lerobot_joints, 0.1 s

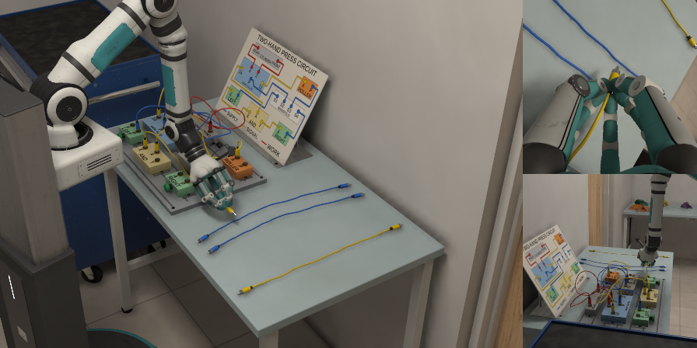R joints 8 48 130 -98 44 -74, 406 -220 64, 3 -70 -71, -96 18 -22, 8, tips 0 -11 147, 11 -4 147, 7 9 146, -6 10 147, -11 -4 147. Torso joints 793. Base. Camera -770 -1561 1346, 58 59 -55, 71 -70 0
{"j1.pos": 7.5, "j2.pos": 48.2, "j3.pos": 130.0, "j4.pos": -98.0, "j5.pos": 44.4, "j6.pos": -74.3, "grip.pos": 5, "thumb_x.pos": 0.0, "thumb_y.pos": -11.5, "thumb_z.pos": 146.7, "index_x.pos": 10.9, "index_y.pos": -3.6, "index_z.pos": 146.6, "middle_x.pos": 6.9, "middle_y.pos": 9.3, "middle_z.pos": 146.4, "ring_x.pos": -6.5, "ring_y.pos": 10.5, "ring_z.pos": 147.0, "little_x.pos": -11.1, "little_y.pos": -4.0, "little_z.pos": 147.0, "t1.pos": 792.9, "forward.pos": 0.0, "left.pos": 0.0, "turn_left.pos": 0.0}

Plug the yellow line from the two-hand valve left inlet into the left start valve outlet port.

{"j1.pos": 7.5, "j2.pos": 48.2, "j3.pos": 130.0, "j4.pos": -98.0, "j5.pos": 44.4, "j6.pos": -74.3, "grip.pos": 0, "thumb_x.pos": 0.0, "thumb_y.pos": -10.5, "thumb_z.pos": 146.3, "index_x.pos": 9.9, "index_y.pos": -3.1, "index_z.pos": 146.3, "middle_x.pos": 6.2, "middle_y.pos": 8.3, "middle_z.pos": 146.5, "ring_x.pos": -6.1, "ring_y.pos": 7.1, "ring_z.pos": 146.6, "little_x.pos": -9.8, "little_y.pos": -2.9, "little_z.pos": 146.7, "t1.pos": 792.9, "forward.pos": 0.1, "left.pos": -0.2, "turn_left.pos": 0.0}
